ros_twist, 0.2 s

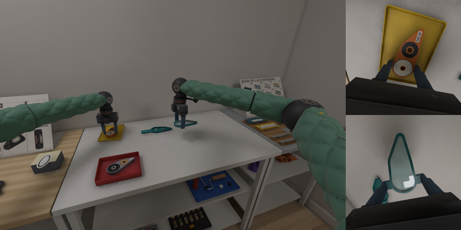R 897 -206 107, 0 0 -100, -99 -13 0, 85. L 1009 196 28, 0 0 -100, -2 -100 0, 56. Camera 157 -19 500, 89 -18 -41, -20 -98 0

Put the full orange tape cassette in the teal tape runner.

right_twist: {linear: {x: 0.000, y: 0.000, z: 0.000}, angular: {x: 0.00, y: 0.00, z: 0.00}}
right_gripper: {position: 0.072}
left_twist: {linear: {x: 0.002, y: -0.002, z: 0.084}, angular: {x: 0.00, y: 0.00, z: 0.00}}
left_gripper: {position: 0.042}
